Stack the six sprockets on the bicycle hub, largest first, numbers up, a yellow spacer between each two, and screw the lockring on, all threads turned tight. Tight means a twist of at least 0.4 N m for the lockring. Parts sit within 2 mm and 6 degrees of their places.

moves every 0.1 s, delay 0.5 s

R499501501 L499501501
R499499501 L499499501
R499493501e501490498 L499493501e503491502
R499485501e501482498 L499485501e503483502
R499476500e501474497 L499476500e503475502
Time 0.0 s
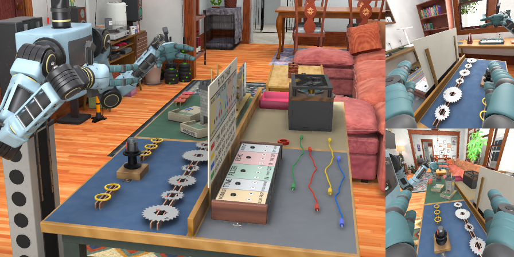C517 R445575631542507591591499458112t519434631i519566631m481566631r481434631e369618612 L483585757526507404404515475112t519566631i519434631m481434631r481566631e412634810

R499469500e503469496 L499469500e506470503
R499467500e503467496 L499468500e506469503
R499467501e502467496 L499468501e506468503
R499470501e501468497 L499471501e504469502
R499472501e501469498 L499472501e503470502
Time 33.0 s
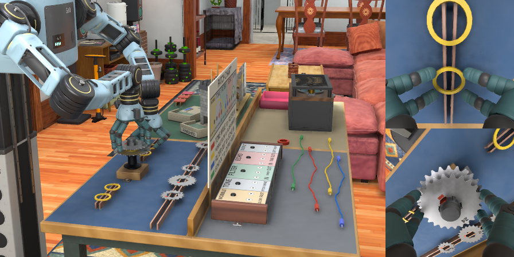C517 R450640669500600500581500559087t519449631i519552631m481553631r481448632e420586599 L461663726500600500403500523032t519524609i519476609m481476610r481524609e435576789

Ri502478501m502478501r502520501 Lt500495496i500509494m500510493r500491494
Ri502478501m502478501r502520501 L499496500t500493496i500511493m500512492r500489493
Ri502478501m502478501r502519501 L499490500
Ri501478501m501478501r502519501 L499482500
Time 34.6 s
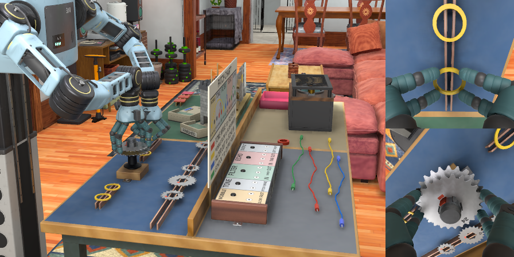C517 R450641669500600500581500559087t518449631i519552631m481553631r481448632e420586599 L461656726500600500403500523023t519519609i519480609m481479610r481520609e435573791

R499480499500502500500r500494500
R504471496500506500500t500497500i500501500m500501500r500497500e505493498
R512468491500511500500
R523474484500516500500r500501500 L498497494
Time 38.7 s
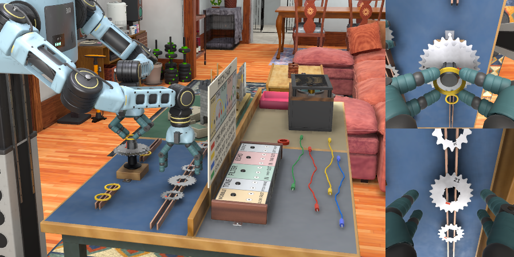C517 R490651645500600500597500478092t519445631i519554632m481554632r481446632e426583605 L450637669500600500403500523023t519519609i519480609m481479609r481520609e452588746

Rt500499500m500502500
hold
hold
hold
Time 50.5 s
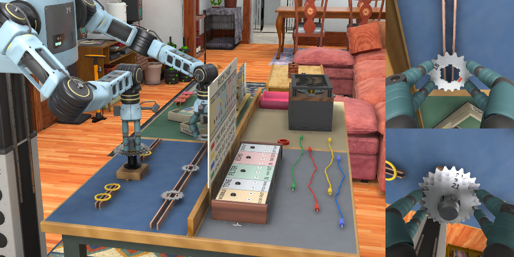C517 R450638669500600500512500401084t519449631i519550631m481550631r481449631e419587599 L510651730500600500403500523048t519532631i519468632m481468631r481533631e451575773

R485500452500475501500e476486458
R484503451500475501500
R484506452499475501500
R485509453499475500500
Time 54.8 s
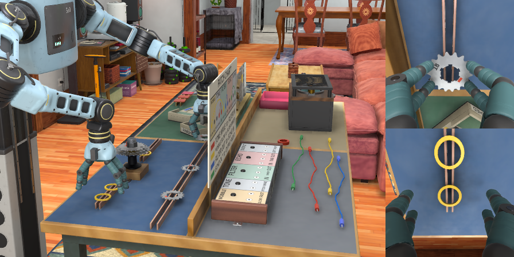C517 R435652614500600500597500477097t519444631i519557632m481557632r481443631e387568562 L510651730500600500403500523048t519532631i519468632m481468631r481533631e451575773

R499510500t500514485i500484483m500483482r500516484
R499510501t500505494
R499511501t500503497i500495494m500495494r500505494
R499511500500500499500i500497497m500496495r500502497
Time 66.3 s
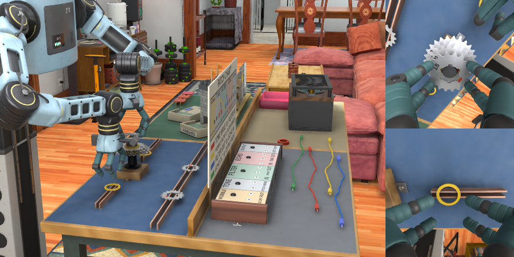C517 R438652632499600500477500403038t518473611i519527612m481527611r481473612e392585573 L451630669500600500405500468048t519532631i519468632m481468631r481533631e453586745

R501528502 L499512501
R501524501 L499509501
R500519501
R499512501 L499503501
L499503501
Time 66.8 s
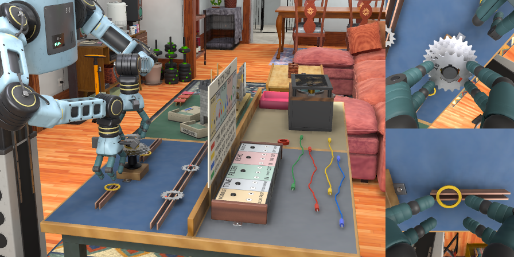C517 R439656632500600500477500403038t518473611i519527612m481527611r481473612e392586574 L451632669501600500405501468048t519532631i519468632m481468631r481533631e453587745

hold
L500503500
hold
hold
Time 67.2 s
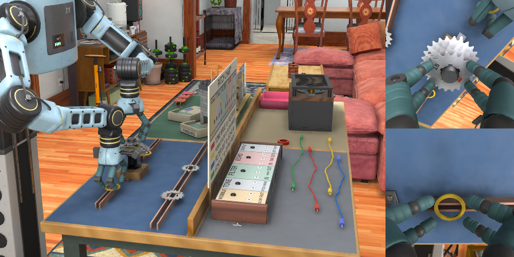C517 R439663632500600500477500403038t518473611i519527612m481527611r481473612e392588576 L450634669500600500405500468048t519532631i519468632m481468631r481533631e452587745

L499501501
hold
hold
Rt500503498i500497498m500497498r500503498 L499505501
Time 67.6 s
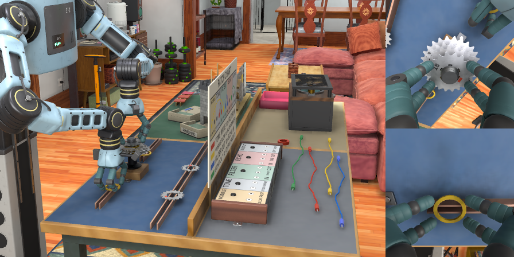C517 R439663632500600500477500403038t518473611i519527612m481527611r481473612e392588576 L450635669500600500405500468048t519532631i519468632m481468631r481533631e452587745

L499509501
Rt500503498m500497498 L499509501
Rt500503499i500497499m500497499r500503499
Rt500504499i500497499m500495499r500503499
Rt500505500i500496499m500495500r500504499
Rt500505500i500495500m500495500r500505500
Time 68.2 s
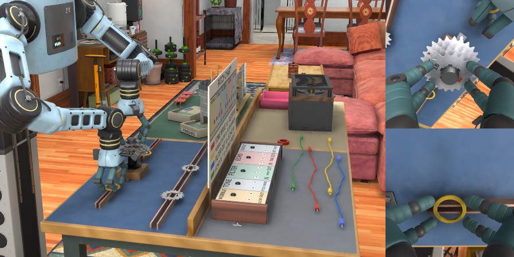C517 R439663632500600500477500403035t518474610i519526611m481526610r481474611e392588576 L450636669500600500405500468048t519532631i519468632m481468631r481533631e452588745

Rt500505500i500495500m500495500r500505500
Rt500500499i500495500m500500499r500505500
Rt500502498i500497498m500496498r500503498
R499496501t500505496i500493495m500492495r500506495
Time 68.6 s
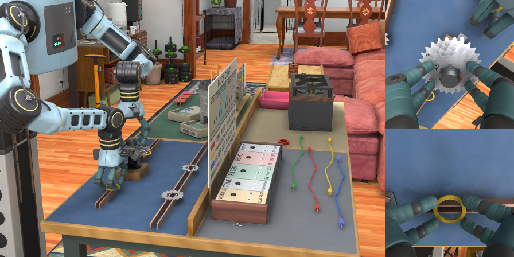C517 R439663632500600500477500403028t518478609i519523609m481522609r481477609e392588576 L450637669500600500405501468048t519532631i519468632m481468631r481533631e452588746

R499490501t500507496i500490493m500489493r500510493
R500482500i500489493m500488493
R500478500t500507496
R499482500i500489492
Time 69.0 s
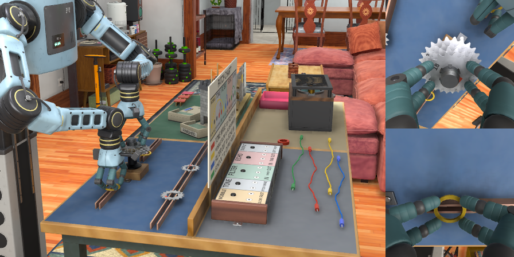C517 R439663632500600500477500403024t518480609i519520610m481521610r481480610e392588576 L450637669500600500405500468048t519532631i519468632m481468631r481533631e452588746

R499489501
hold
R500499501
hold
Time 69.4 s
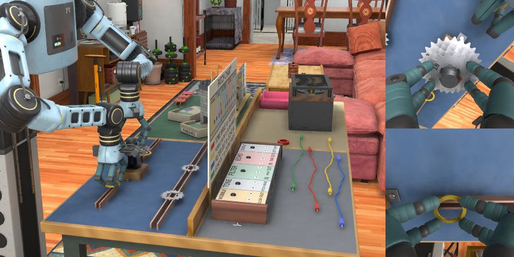C517 R439660632500600500477500403023t518480609i519520610m481520610r481480610e392587576 L450637669500600500405500468048t519532631i519468632m481468631r481533631e452588746

hold
Lt500488498i500519496m500519496r500481496
L500500500t500498500i500507499m500507499r500494499
L500499500t500509500i500492500m500493500r500507500
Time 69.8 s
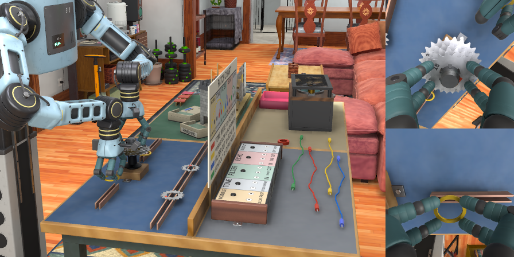C517 R439656632500600500477500403023t518480609i519520610m481520610r481480610e392586574 L450637669500600500405500468048t519532631i519468632m481468631r481533631e452588746

L499496501t500513500i500487500m500487500r500512500
L499485503499497500500t499513500i500485500m500486500r500514500
R499500502500499500500 L500474507499493500500t500506500i500491500m500491500r500509500e508490504
R501493506500495500500 L502475519500486500500t500502500r500504500e509486517
R502484511500489500500 L504483533500480501500m500499500r500501500
R504474516500483500500 L506494544500476501500
R505467520500478500500 L507500549500475500500
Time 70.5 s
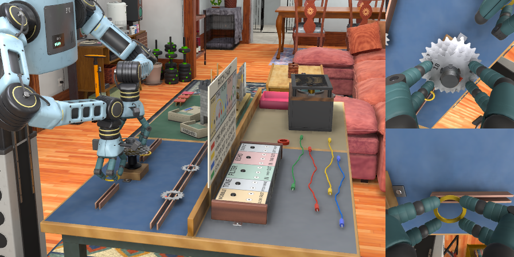C517 R439656632500600500477500403023t518480609i519520610m481520610r481480610e392586574 L450636669500600500405500468065t519542631i519461632m481460632r481540631e452588746

R506463523500475500500 L507503551500474500500
R507463524500474500500 L506506550501474500500
R507466526500474500500t500507497r500511493 L506511546501474500500
R508470527500474500500 L505517541501474500500
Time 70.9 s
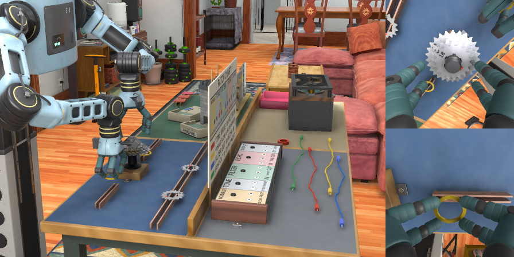C517 R439653634500600500484500401023t518480609i519520610m481520610r481480610e394585575 L451629675500600499411500454074t519545631i519455632m481455631r481545631e453584754

R508476531500474500500 L504525535501474500500
R509482533500473500500 L503531529500474500500
R510489537500474500500 L503538524500474500500
R512494540500474500500 L502543519500474500500
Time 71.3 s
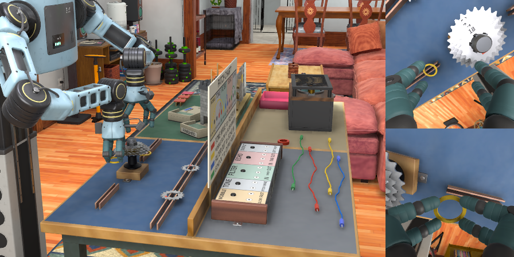C517 R442641641500600500510500401023t518480609i519520610m481520610r481480610e401584577 L454630691500600499428499431075t519545631i519455632m481455631r481545631e448582769

R512497542500474500500 L501543515500477500500
R512501542500474500500 L501538512500480500500
R510507537500477500500 L500526508500487500500
R508512529501481500500
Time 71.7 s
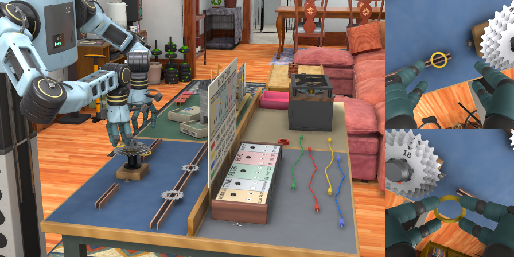C517 R444634651500600500538500408023t518480609i519520610m481520610r481480610e411583584 L455637702500600499450499413075t519545631i519455632m481455631r481545631e442582778

R505512518501488499500 L499506501500497499500
hold
hold
hold
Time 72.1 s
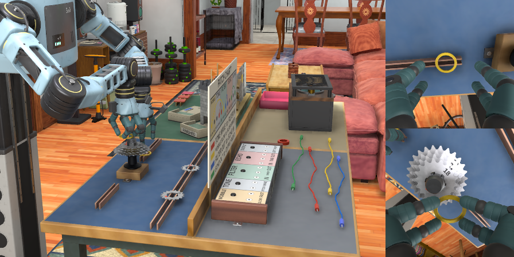C517 R449633664500600500563500422023t518480609i519520610m481520610r481480610e420583595 L456650707499600500473499404075t519545631i519455632m481455631r481545631e438584780

R499501500500500500500
Rt500506497i500488491r500511492
hold
hold
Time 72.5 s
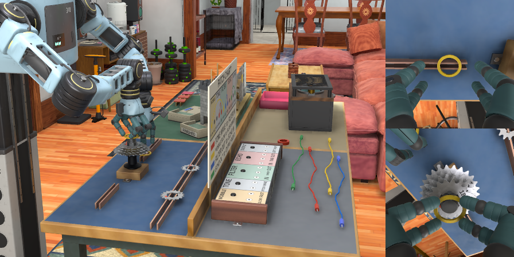C517 R450635670500600500573500431023t518480609i519520610m481520610r481480610e422584598 L456652708500600499478499403075t519545631i519455632m481455631r481545631e437584780

hold
hold
R498501498 L499500498
Re498502499
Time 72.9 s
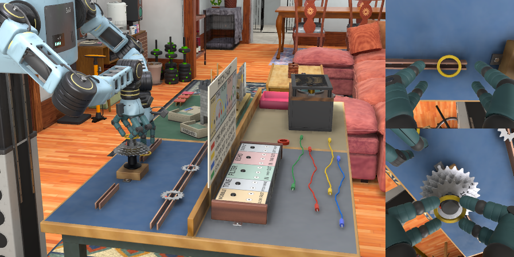C517 R450636670500600500573500432023t518480609i519520610m481520610r481480610e422584599 L456652708500600499478500403075t519545631i519455632m481455631r481545631e437584780

hold
L499501499
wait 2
Lt500501500i500499500m500499500r500501500
Lt500506501i500494501m500494501r500506501
Lt500514501i500487501m500486501r500513501
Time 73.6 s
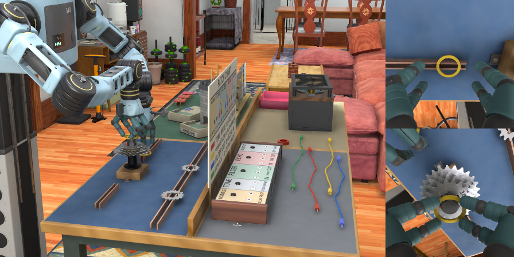C517 R450636670500600500573500431023t518480609i519520610m481520610r481480610e422584598 L456652707500600499478500403075t519545631i519455632m481455631r481545631e437584780

Lt500517500i500482500m500482500r500518500
Lt500514499i500485499m500485499r500515499
hold
Li500496499
hold
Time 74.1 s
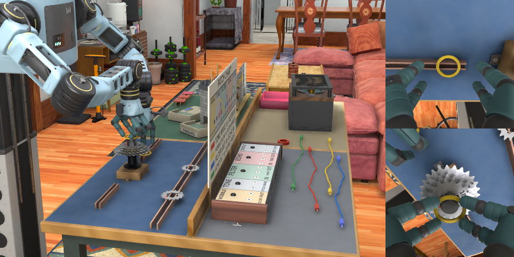C517 R450636670500600500573500431023t518480609i519520610m481520610r481480610e422585599 L456652707500600499478500403087t519552632i519449633m481449632r481551632e437584780

hold
R499506499 L499504500t500488500i500512500m500512500r500488500
R499510499t500506498i500488490 L499507500
R499515499 L499509500t500489499i500510499m500510499r500489499
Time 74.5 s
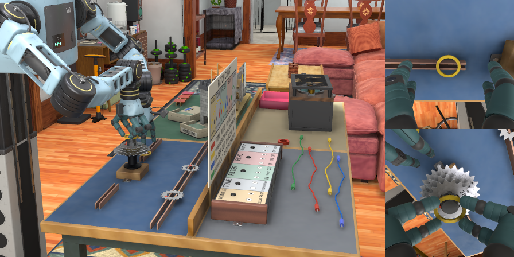C517 R450636670500600500573500431023t518480609i519520610m481520610r481480610e422585599 L456652707500600499478500403112t519566631i519434632m481434631r481566631e437584780

R499515500 L500510499t500490499i500509499m500510499r500490499
R499512500m500489495r500512491 L500510499t500488497i500510499m500511499r500489499
L500511500t500487491i500511496m500512495r500488494
L500511500501500500500t500483484i500512489m500513488r500487488
L500511500t500485484i500517482m500517482r500483482
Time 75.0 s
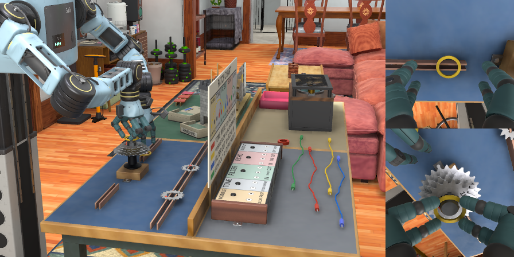C517 R450638669500600500573500431023t518480610i519520609m481520609r481480610e421585599 L456654707500600500478500403093t519554631i519445632m481445632r481555632e437585780

L500511500t499496493i500515484m500514485
L500510500t500497496i500505494m500505494r500495494
L499510500t500498498i500504495m500503496r500497496
L499511500t500496498i500501500m500502500r500498500
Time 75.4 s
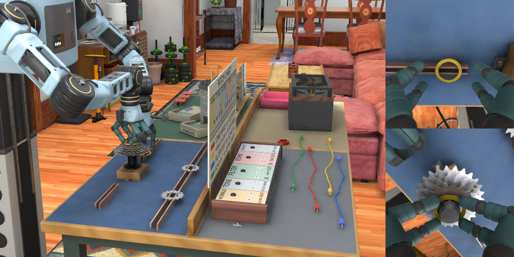C517 R450641669500600500573500431023t518480610i519520609m481520609r481480610e421586599 L457656707500600500478500403068t519540625i519456629m481457629r481543628e437585779

L499511500t500499499i500502497m500502498r500498498
L499510499t500497499i500505498m500505498r500495498
L499508499t500501500i500499500m500499500r500501500
Lt500501500i500500499m500499499r500501499
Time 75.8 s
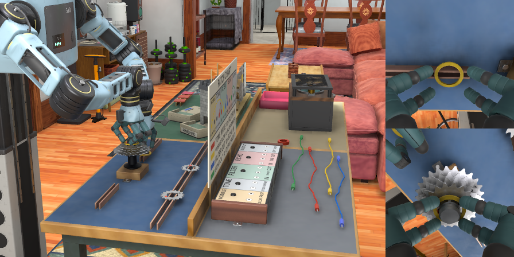C517 R450641669500600500573500431023t518480610i519520609m481520609r481480610e421586599 L457660707500600500478500403043t519529613i519470614m481471614r481529614e437587778

hold
hold
hold
R499503499i500489492m500491496 Lt500497498i500503498m500503498r500497498
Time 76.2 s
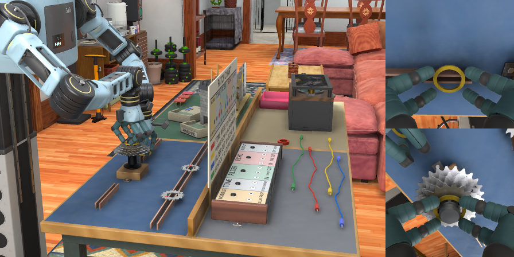C517 R450641669500600500573500431023t518480610i519520609m481520609r481480610e421586599 L457663707500600500478500403037t519526612i519473612m481474612r481526612e437587778

R499506499t500505498i500490492m500492496r500511491
Ri500491493m500493497r500510492 Lt500497498i500503498m500503498r500497498
Lt500497499i500503499m500503499r500497499
R499502500i500492494m500494498r500509493 Lt500497499i500503499m500503499r500496499
Rt500504499 Lt500494499i500504499m500504499r500496499
Li500505500m500506500r500495500
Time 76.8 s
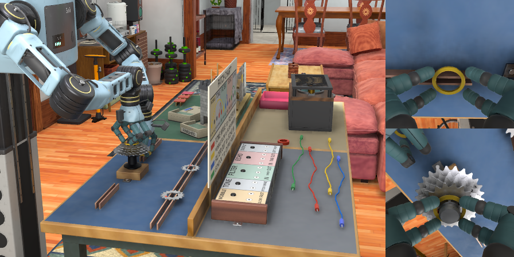C517 R450641669500600500573500431023t518480610i519520609m481520609r481480610e421586599 L457663707500600500477500403036t519526611i519474611m481474611r481526611e436588777

Lt500495500i500505500m500505500r500495500
Rr500508494 Lt500499500i500502500m500501500r500495500
Ri500492494 L499500500t500499499i500502498m500503498r500498498
L499496500t500497497i500505496m500506496r500496496
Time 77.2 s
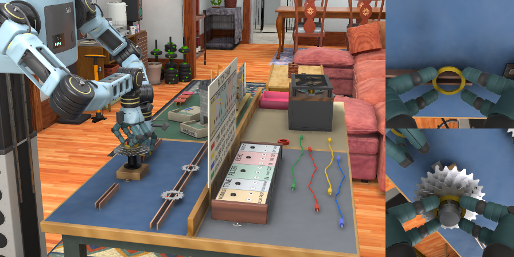C517 R450642669500600500573500431023t519480610i519520609m481520609r481480609e420586599 L457663707500600500477500403029t519522609i519477609m481477609r481522609e436588777

L499490500t500496497i500507495m500507495r500494495
L500482500m500507496
L500477500i500506497r500494497
L500481500
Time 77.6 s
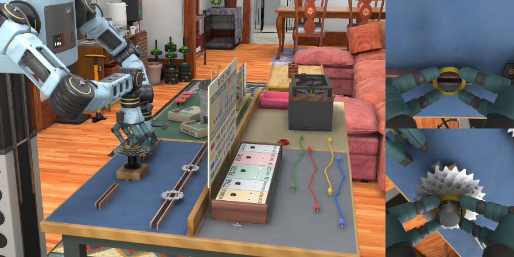C517 R450642669500600500573500431023t519480610i519520609m481520610r481480609e420586599 L457663707500600500478500403024t519519610i519479610m481479610r481520610e436588777

hold
hold
L499500499
hold
